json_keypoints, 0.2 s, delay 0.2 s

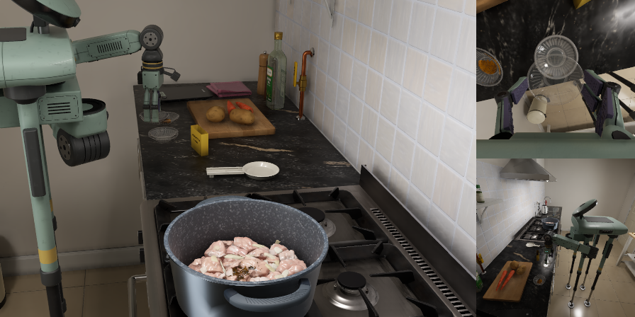R 469 247 93, 0 0 -100, -37 -93 0, 93. Base. Camera 144 -1512 693, 30 87 -39, 95 -32 2
{"arm": {"points": [468.8, 247.2, 213.1, 489.7, 299.3, 92.8, 447.4, 194.2, 93.3]}, "base": [0.0, 0.0, 0.000]}

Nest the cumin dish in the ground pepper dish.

{"arm": {"points": [493.9, 236.0, 174.9, 514.4, 286.0, 54.8, 473.9, 185.3, 55.0]}, "base": [0.0, -0.1, 0.000]}
